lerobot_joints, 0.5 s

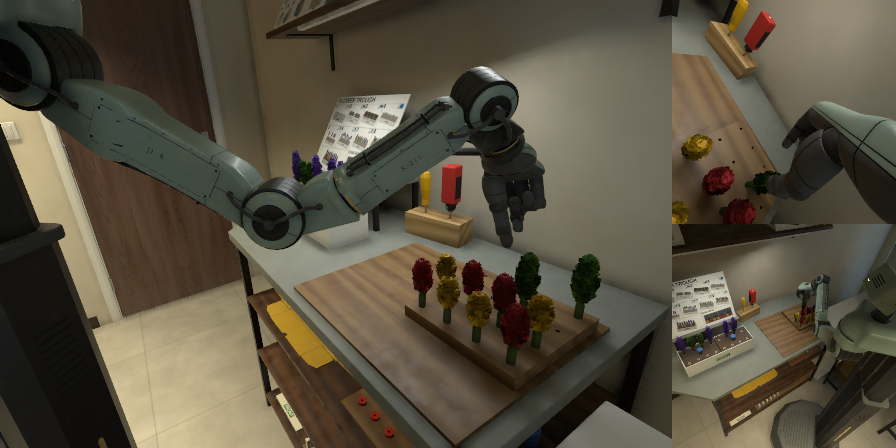R joints 81 48 74 25 -92 -54, 280 -703 189, -8 -18 -98, 92 -40 0, 33, tips 19 20 149, 19 92 150, 8 53 89, -13 49 80. Torso joints 613. Base. Camera -368 -574 446, 89 27 -35, 27 -96 -8
{"j1.pos": 81.1, "j2.pos": 48.3, "j3.pos": 74.5, "j4.pos": 24.8, "j5.pos": -92.2, "j6.pos": -53.6, "grip.pos": 29, "thumb_x.pos": 19.2, "thumb_y.pos": 20.2, "thumb_z.pos": 148.8, "index_x.pos": 19.3, "index_y.pos": 91.9, "index_z.pos": 150.3, "middle_x.pos": 8.2, "middle_y.pos": 52.7, "middle_z.pos": 89.3, "ring_x.pos": -13.3, "ring_y.pos": 48.6, "ring_z.pos": 79.7, "t1.pos": 612.8, "forward.pos": 0.0, "left.pos": 0.0, "turn_left.pos": 0.0}

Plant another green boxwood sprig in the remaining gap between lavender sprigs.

{"j1.pos": 83.6, "j2.pos": 51.3, "j3.pos": 67.3, "j4.pos": 26.3, "j5.pos": -89.2, "j6.pos": -58.1, "grip.pos": 29, "thumb_x.pos": 19.3, "thumb_y.pos": 20.0, "thumb_z.pos": 148.8, "index_x.pos": 19.0, "index_y.pos": 92.2, "index_z.pos": 150.3, "middle_x.pos": 8.2, "middle_y.pos": 52.8, "middle_z.pos": 89.0, "ring_x.pos": -13.3, "ring_y.pos": 48.5, "ring_z.pos": 79.8, "t1.pos": 612.8, "forward.pos": -0.1, "left.pos": 0.0, "turn_left.pos": 0.0}
